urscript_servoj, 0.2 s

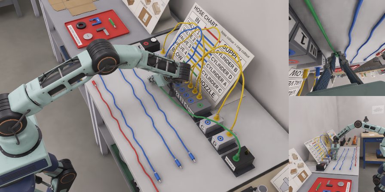R joints 2 64 -3 63 48 71 53, 647 155 32, -8 68 -73, -99 -15 -4, 12. Torso joints 376. Base. Camera 149 -757 1121, 29 58 -76, 90 -44 0
servoj([0.0318, 1.1146, -0.0454, 1.0985, 0.8427, 1.2365, 0.9266])
rq_move(232)
set_torso([0.376])
set_base([0.000, 0.000, 0.0000])

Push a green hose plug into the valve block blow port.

servoj([-0.0038, 1.0089, -0.0730, 1.1766, 0.7784, 1.1933, 0.8600])
rq_move(254)
set_base([0.000, 0.000, 0.0001])
